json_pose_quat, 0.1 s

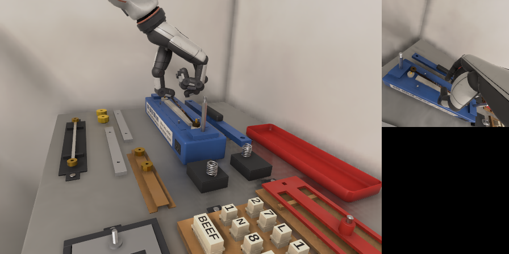R 678 43 95, 2 7 -100, 93 -37 0, 11, tips 25 44 155, 25 90 157, 9 62 105, -14 57 94, -30 56 84. Base. Camera 270 -430 266, 64 67 -38, 73 -68 5
{"arm": {"position": [0.678, 0.043, 0.095], "rotation": [0.023, -0.828, -0.560, -0.029], "gripper": 0.011, "thumb": [0.025, 0.044, 0.155], "index": [0.025, 0.090, 0.157], "middle": [0.009, 0.062, 0.105], "ring": [-0.014, 0.057, 0.094], "little": [-0.030, 0.056, 0.084]}, "base": [0.000, 0.000, 0.000]}

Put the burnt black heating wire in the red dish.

{"arm": {"index": [0.024, 0.090, 0.157], "middle": [0.008, 0.062, 0.106], "little": [-0.031, 0.056, 0.084]}}
